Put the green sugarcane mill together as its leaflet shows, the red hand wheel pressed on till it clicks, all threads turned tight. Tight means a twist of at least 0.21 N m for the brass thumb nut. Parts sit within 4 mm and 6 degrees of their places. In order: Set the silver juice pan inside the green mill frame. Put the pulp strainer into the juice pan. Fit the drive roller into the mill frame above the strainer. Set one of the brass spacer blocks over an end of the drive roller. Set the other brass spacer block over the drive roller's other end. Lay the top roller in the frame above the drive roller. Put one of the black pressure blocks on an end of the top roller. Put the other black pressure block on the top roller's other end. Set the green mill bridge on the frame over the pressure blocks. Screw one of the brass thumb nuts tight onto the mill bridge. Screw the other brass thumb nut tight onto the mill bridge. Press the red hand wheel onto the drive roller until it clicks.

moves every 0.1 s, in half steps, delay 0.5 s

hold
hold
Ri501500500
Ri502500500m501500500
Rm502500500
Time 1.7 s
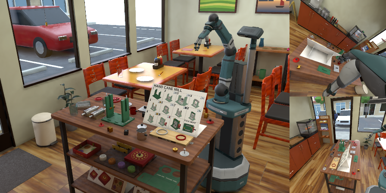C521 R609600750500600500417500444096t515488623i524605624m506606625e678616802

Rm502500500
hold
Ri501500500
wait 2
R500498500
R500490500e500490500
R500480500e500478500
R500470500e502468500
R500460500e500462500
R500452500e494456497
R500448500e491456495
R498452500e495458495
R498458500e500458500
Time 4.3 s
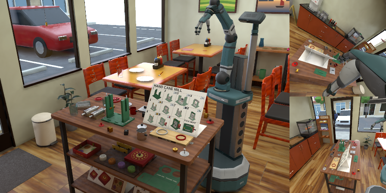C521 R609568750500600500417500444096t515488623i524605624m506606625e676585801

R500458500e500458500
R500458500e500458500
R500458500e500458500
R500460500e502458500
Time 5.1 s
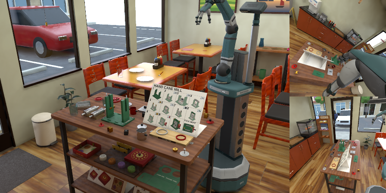C521 R609550750500600500417500444096t515488623i524605624m506606625e676567801

hold
hold
R482500487t500505501i500493501m500494500
R466504471500498500500t500511501i500485501m500488500
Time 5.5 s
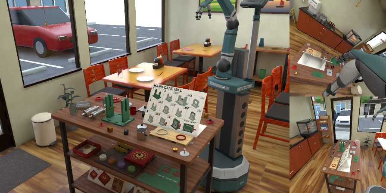C521 R609543750500600500417500444096t515488623i524605624m506606625e678559802

R460514454498494500500t500513501i500486501m500488500
R465524443498492502500t500513500i500489500m500488500
R479536429496488503500t500512500i500489500m500488500
R489548416494484503500t500512500i500489500m500488500
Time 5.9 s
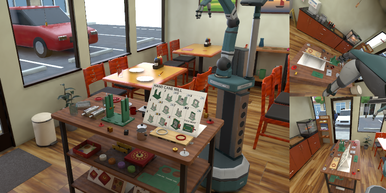C521 R609542750500600500417500444096t515488623i524605624m506606625e677558801

R498556407493480505500t500513500i500489500m500488500
R509558406493480505500t500511500i500488500m500488500
R520556408492480503500t500510500i500488500m500488500
R528558409492482503500t500509500i500489500m500488500
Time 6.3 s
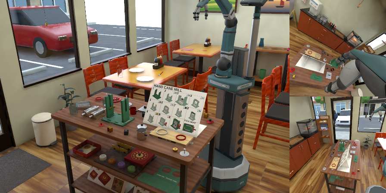C521 R601546740500600499420499440072t515503624i524588626m506591625e672557799

R534560412492480503500t500509500i500494500m500495500
R542560415492480503500t500505500i500496500m500495500
R549560420490482501500t500504500m500497500
R555562423490482501500t500502499i500497499m500498499
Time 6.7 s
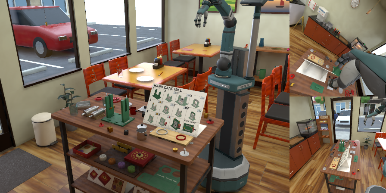C521 R601557721497600495429495430043t515517624i524574626m506576625e671557800

R558564427490482501500t501512497i499494498m500494498
R562564432490482501500t500504499i500498499m500498499
R567566438490482501500t501509498i499496499m500495499
R570568445490482501500t499495502i500504501m500502501
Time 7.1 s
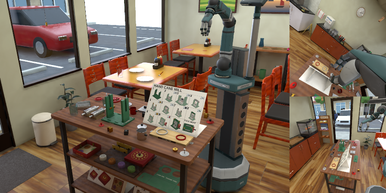C521 R607570703497599490440490421025t515526625i524565626m506567626e670557801

R573570451490482499500
R577570456490484499500
R578572462488484498500
R579576470488484498500
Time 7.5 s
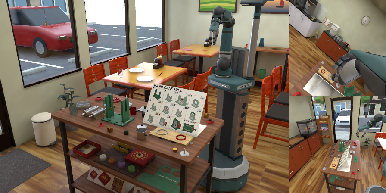C521 R618584688498599483451484415014t516533623i524561624m506563624e668557802

R578578478490484499500
R579580486490484497500
R577582494488486496500
R576584504488486496500
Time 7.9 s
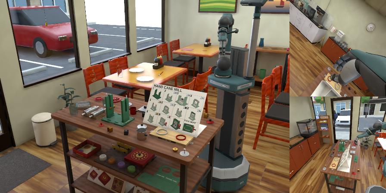C521 R633598678500597476461478410021t515529625i523565625m506565625e667557802

R571582514489488494500
R564578521491488495500
R549564523492490497500
R536546521494494497500
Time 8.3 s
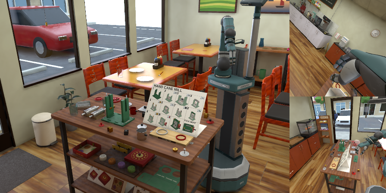C521 R648615674504595470471472408021t515529625i523565625m506565625e666557803

R520524515
R511510510500498498500
hold
hold
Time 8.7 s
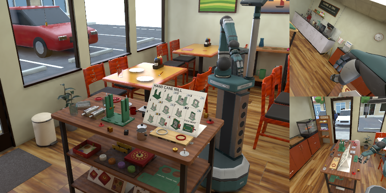C521 R662632677509592463479466409021t515529625i523565625m506565625e665557803

hold
R500500500
B500500496
B500500490
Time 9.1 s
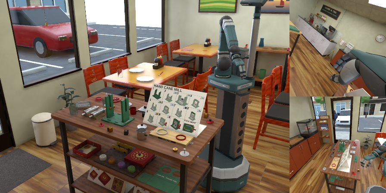C521 R665636679511592462480464409021t515529625i523565625m506565625e664557804

B500500482
B500500475
B500500468
R498500500 B500500461
B500500454
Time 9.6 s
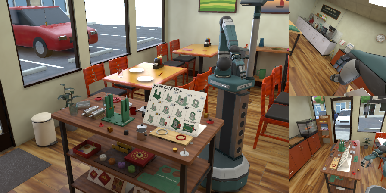C521 R664636679511592462479464409021t515529625i523565625m506565625e664557804

B500500448
B500500443
B500500438
B500500433
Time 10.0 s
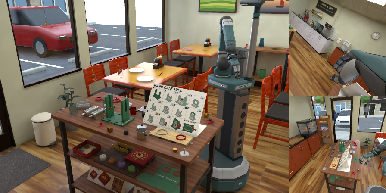C521 R653636681507592461471464411021t515529625i523565625m506565625e665557805

R498500502 B500500428
B500500424
B500500421
R500500500498500500500 B500500418
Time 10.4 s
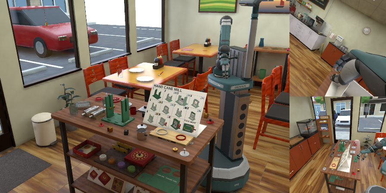C521 R634636687501592460457464417021t515529625i523565625m506565625e666557807

B500500416
R500500502500500500500 B500500414
B500500414
B500500414
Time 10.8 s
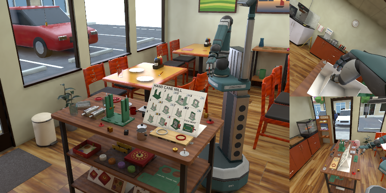C521 R609636699492592461439464429021t515529625i523565625m506565625e667557809

B500500413
B500500415
B500500416
B500500419
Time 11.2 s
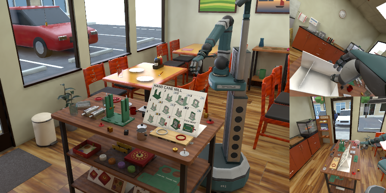C521 R586636719482592464424464447021t515529625i523565625m506565625e670557811

B500500422
B500500426
B500500430
B500500434
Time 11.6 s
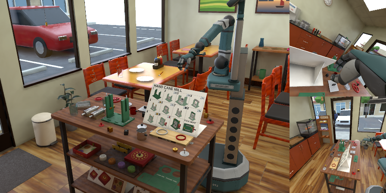C521 R569636744474592470413464467021t515529625i523565625m506565625e673557813

B500500439
B500500445
B500500451
R500500500 B500500457
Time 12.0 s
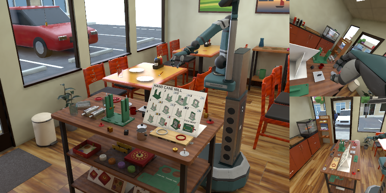C521 R559636769468592476408464488021t515529625i523565625m506565625e675557813

B500500463
R500498498 B500500470
B500500478
B500500485
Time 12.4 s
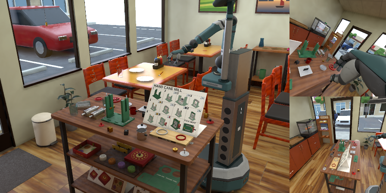C521 R555636789464592482407464503021t515529625i523565625m506565625e678557813

R500500500 B500500492
B497500498
B488500501
B476500501
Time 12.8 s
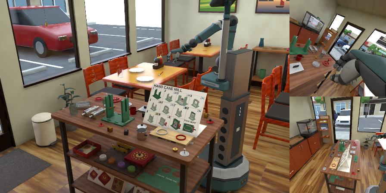C521 R555636800463592485407464512021t515529625i523565625m506565625e679557813

B464500500
B454500500
B445500500
B439500500
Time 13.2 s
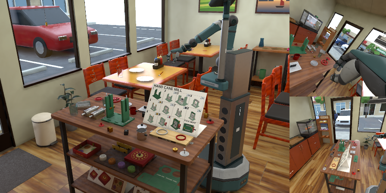C521 R555637801463592485408464513021t515529625i523565625m506565625e680557811

B435500500
B433500500
R500500500 B434500500
B437500500
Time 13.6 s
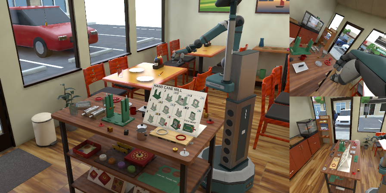C521 R567636786463592486408464513021t515529625i523565625m506565625e692557797

B442500500
B450500500
B460500500
B471500500
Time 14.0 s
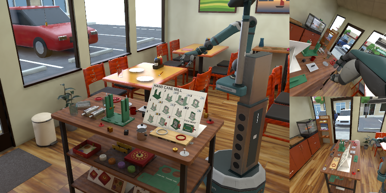C521 R585636764462592486408464513021t515529625i523565625m506565625e709557775

B483500500
B493500499
B496500494
B492500485
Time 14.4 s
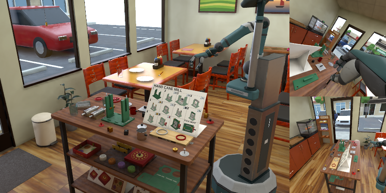C521 R598636747462591486408464513021t515529625i523565625m506565625e722557758

B486500476
B481501468
B476501460
R500500502 B471501453
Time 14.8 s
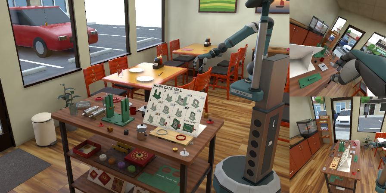C521 R601636744462592486408464513021t515529625i523565625m506565625e725557754

B466502447
B462502439
B458502434
R500500502 B455503429
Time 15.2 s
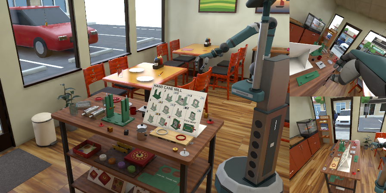C521 R606636749461592489409464522021t515529625i523565625m506565625e731557748

B453503423
B451504421
B449504418
B448504417
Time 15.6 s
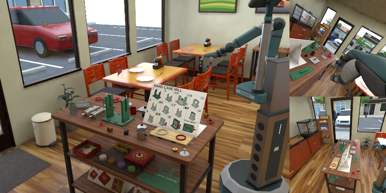C521 R618636756460592496414464537021t515529625i523565625m506565625e740557733

B447504417
B447504416
B448504417
B449504419
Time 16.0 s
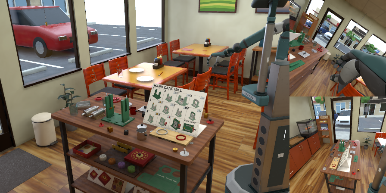C521 R635636762460592506426464556021t515529625i523565625m506565625e749557711

B451504422
B453504426
B456504430
B459503436
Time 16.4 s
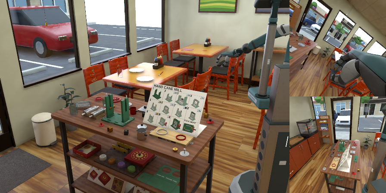C521 R654636764463592516442464573021t515529625i523565625m506565625e752557687

B463503443
B467502449
B472502455
R500500500 B476502463
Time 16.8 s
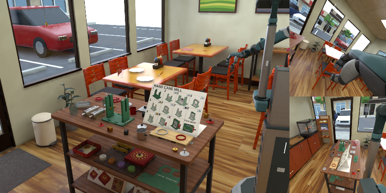C521 R672636762467592524460464584021t515529625i523565625m506565625e749557664

B481502470
B486501479
B492501487
R500502502
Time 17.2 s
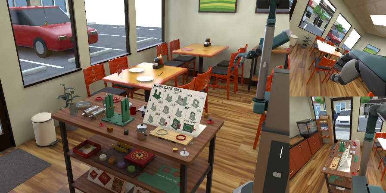C521 R683636758471592528473464589021t515529625i523565625m506565625e744557649

B496501497
B490501498
B481501499
B474501502
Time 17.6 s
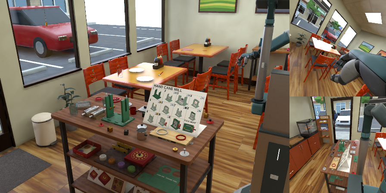C521 R687636755473592530479464591021t515529625i523565625m506565625e741557643

R498498498 B467501505
B461500507
B454500508
B448500507
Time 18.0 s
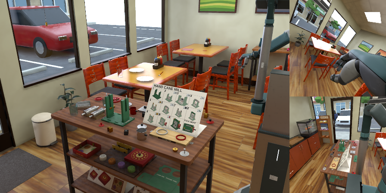C521 R687637752474592530481464591021t515529625i523565625m506565625e739557639

B443500506
B439499506
B435499506
B431499505
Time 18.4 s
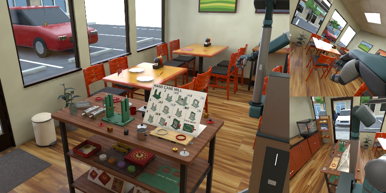C521 R678636738474592530481464591021t515529625i523565625m506565625e731557625

B429499504
B427499503
B426499502
B426499502
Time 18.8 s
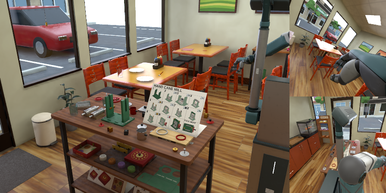C521 R664636717473592530480464591021t515529625i523565625m506565625e717557603

B427499501
B428499500
B430499500
B433499499
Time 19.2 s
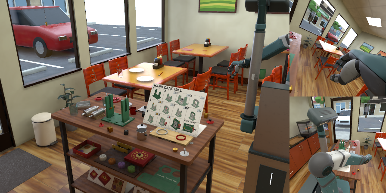C521 R648636690473592530480464591021t515529625i523565625m506565625e701557577

B436499499
B441499498
B446499498
B452499498
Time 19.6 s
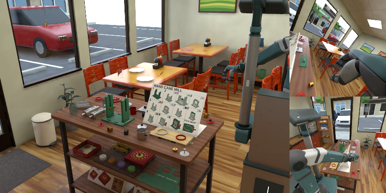C521 R631636663473592530479464591021t515529625i523565625m506565625e685557551

B458499498
B464499498
B470499497
B478499497
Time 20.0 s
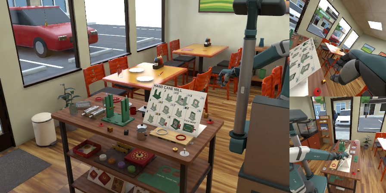C521 R618636641473592530479464591021t515529625i523565625m506565625e672557529

B485500498
hold
hold
hold
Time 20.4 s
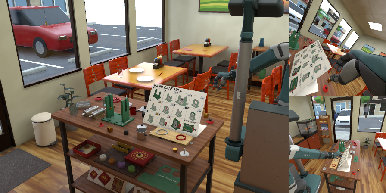C521 R610636628473592530479464591021t515529625i523565625m506565625e664557516

hold
hold
hold
hold
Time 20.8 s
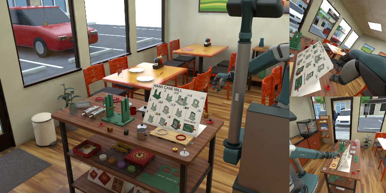C521 R609636625474592530480464591021t515529625i523565625m506565625e662557512

hold
B500500494
B500500481
R502500500 B500500465
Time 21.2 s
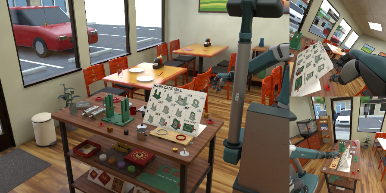C521 R608636625473592530480464591021t515529625i523565625m506565625e662557512

B500500450
R502500500 B500500439
B500500431
B500500429
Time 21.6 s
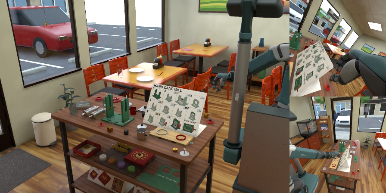C521 R611636626474592531482464591021t515529625i523565625m506565625e662557512

B500500430
B500500435
B500500444
B499500457
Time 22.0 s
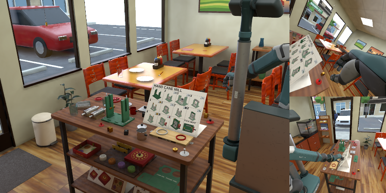C521 R631636631480592535497464593021t515529625i523565625m506565625e662557510

B499500474
B499500489
R498500500 B498500497
B494500495
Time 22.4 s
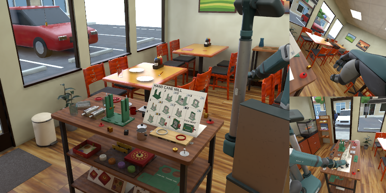C521 R654636632487592538515464592021t515529625i523565625m506565625e662557508

B488500490
B483500485
B479500481
B474500477
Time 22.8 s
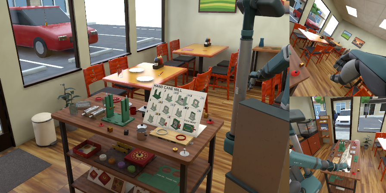C521 R660636631488592539520464591021t515529625i523565625m506565625e661557507

B469501473
B465501468
R500498498 B461501466
B457501463
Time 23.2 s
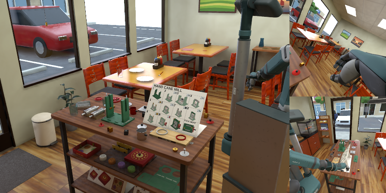C521 R659636627490592539523464590021t515529625i523565625m506565625e656557503

R500500500 B453502459
B450502456
B446502454
B442503451
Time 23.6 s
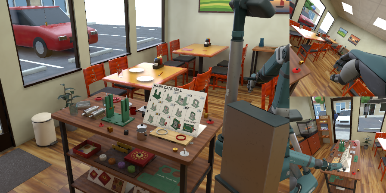C521 R657636618493592540531464588021t515529625i523565625m506565625e643557494

B439503447
B436503446
B434504444
R500500500 B432504442
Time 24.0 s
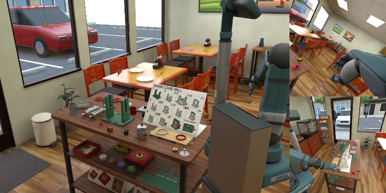C521 R652636606498592540542464584021t515529625i523565625m506565625e623557485

B429504441
B427504440
B426505438
B425505437
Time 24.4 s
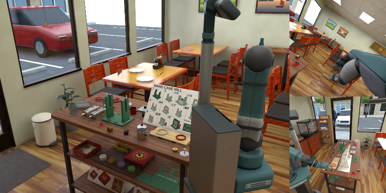C521 R644636591505592540555464576021t515529625i523565625m506565625e596557476

B424505437
B423505437
B423505436
B423505436
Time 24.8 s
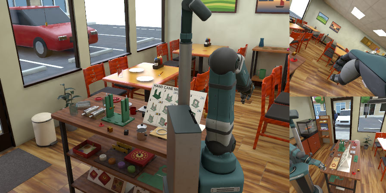C521 R632636575512592538567464564021t515529625i523565625m506565625e564557471

B423505436
B423505437
B424505437
B426505438
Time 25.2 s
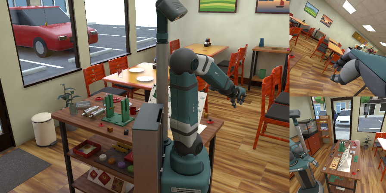C521 R616636562519592535579464550021t515529625i523565625m506565625e529557473

B428505440
B429505441
B431504443
B433504445
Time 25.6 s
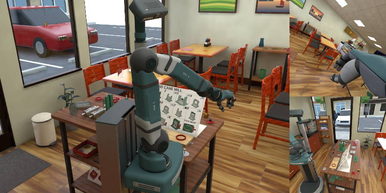C521 R598636552526592531587464534021t515529625i523565625m506565625e495557481

B435504447
B438504449
B441503453
B445503456
